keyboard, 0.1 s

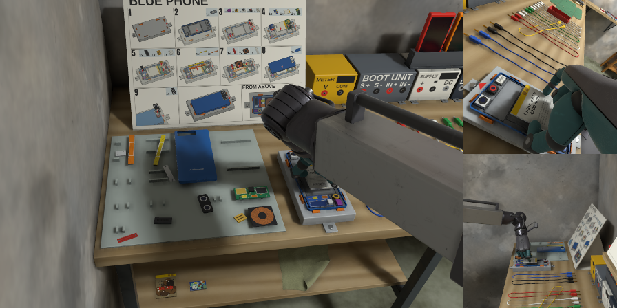R 202 547 585, -7 97 21, 99 4 14, 23, tips 15 18 107, 17 81 106, 7 32 70, -8 29 64, -17 31 56. Base. Camera 588, 4 65 76, 100 -6 0

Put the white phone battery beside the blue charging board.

> f1 x14
